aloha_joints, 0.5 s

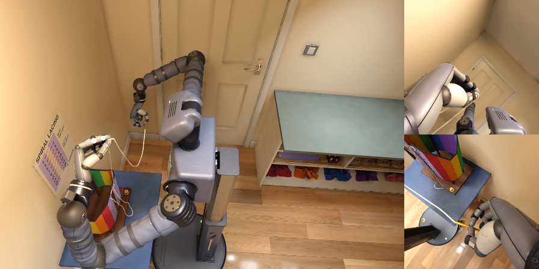R joints 43 100 -64 120 112 -58 9, 301 -360 350, -56 33 -76, 83 25 -50, 0, tips 18 37 107, 20 52 108, 6 45 65, -10 42 58, -21 41 52. L joints 65 27 7 118 123 -67 83, 286 145 896, -68 -72 12, -72 63 -29, 0, tips 14 -44 124, 21 -50 126, 4 -49 125, -13 -48 122, -28 -49 110. Torso joints 922. Base. Camera 46 649 1600, -4 -61 -79, -100 -3 7
[1.141, 0.473, 0.114, 2.061, 2.148, -1.162, 1.445, 0.00, 0.014, -0.044, 0.124, 0.021, -0.050, 0.126, 0.004, -0.049, 0.125, -0.013, -0.048, 0.122, -0.028, -0.049, 0.110, 0.755, 1.753, -1.119, 2.090, 1.954, -1.020, 0.164, 0.00, 0.018, 0.037, 0.107, 0.020, 0.052, 0.108, 0.006, 0.045, 0.065, -0.010, 0.042, 0.058, -0.021, 0.041, 0.052, 0.922, 0.000, 0.000, 0.000]

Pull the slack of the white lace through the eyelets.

[1.376, 0.608, 0.171, 1.869, 2.157, -1.012, 1.706, 0.01, 0.016, -0.055, 0.120, 0.020, -0.043, 0.123, 0.004, -0.046, 0.124, -0.013, -0.047, 0.121, -0.028, -0.049, 0.110, 0.896, 1.473, -0.885, 2.267, 1.814, -1.309, 0.585, 0.00, 0.018, 0.040, 0.105, 0.020, 0.048, 0.106, 0.006, 0.044, 0.067, -0.010, 0.042, 0.058, -0.021, 0.041, 0.053, 0.922, 0.000, 0.000, 0.000]
